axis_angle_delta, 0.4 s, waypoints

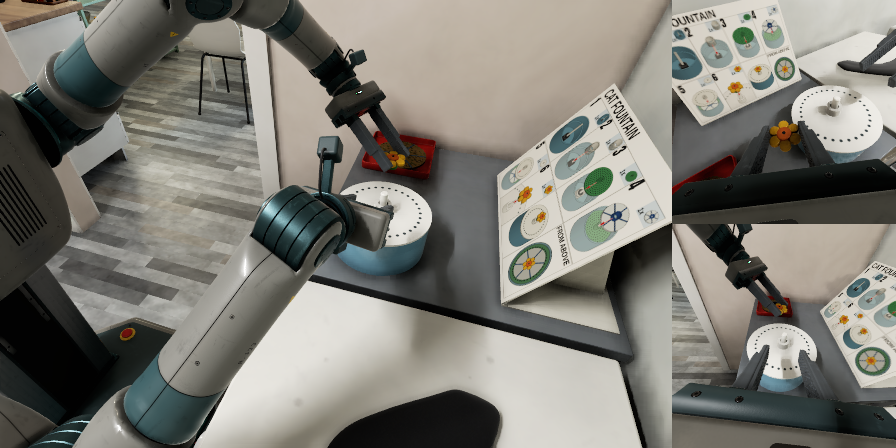R 681 221 159, 12 85 -52, 99 -14 0, 54. L 686 437 125, 73 -33 -60, -41 -91 0, 51. Base. Camera 763 -252 552, -21 71 -67, 95 30 3

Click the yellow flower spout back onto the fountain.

right position: -0.6 -3.9 1.4; rotation: 0.01 0.15 -0.99 0.3
left position: 0.8 -10.7 3.5; rotation: 0.01 0.02 -1.00 4.3; gripper: 4.2
base: 0.0 0.0 0.0
